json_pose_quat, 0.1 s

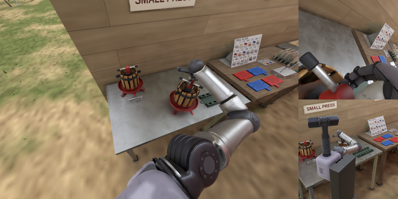R 311 -587 255, -2 -1 -100, 17 -99 0, 33, tips 14 15 105, 21 60 106, 6 60 105, -8 36 46. Base. Head -40 52. Camera 107 -51 713, 47 -39 -79, -64 -77 0
{"arm": {"position": [0.311, -0.587, 0.255], "rotation": [0.002, 0.996, 0.083, -0.009], "gripper": 0.033, "thumb": [0.014, 0.015, 0.105], "index": [0.021, 0.060, 0.106], "middle": [0.006, 0.060, 0.105], "ring": [-0.008, 0.036, 0.046]}, "base": [0.000, 0.000, 0.000], "head": [-0.697, 0.909]}

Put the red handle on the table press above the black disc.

{"arm": {"position": [0.311, -0.587, 0.262], "rotation": [0.001, 0.996, 0.085, -0.010], "gripper": 0.045, "thumb": [0.013, 0.009, 0.105], "index": [0.021, 0.067, 0.106], "middle": [0.006, 0.068, 0.105], "ring": [-0.008, 0.034, 0.051]}}
